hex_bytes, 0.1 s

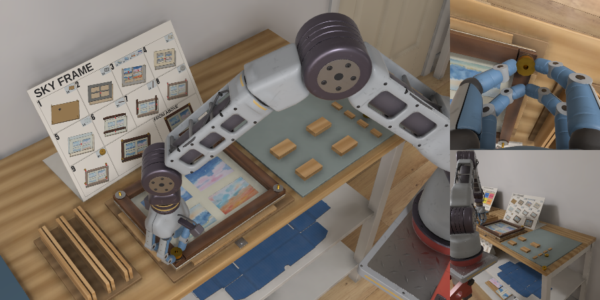R -116 1057 736, 0 100 0, -56 0 -83, 19, tips 18 -16 147, 18 19 147, -18 6 142, -18 -6 143. Base. Camera 1919, 0 72 70, 100 0 0

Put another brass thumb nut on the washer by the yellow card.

8027D080880E809AC9F7A800800800800800800800800800800800800800800800
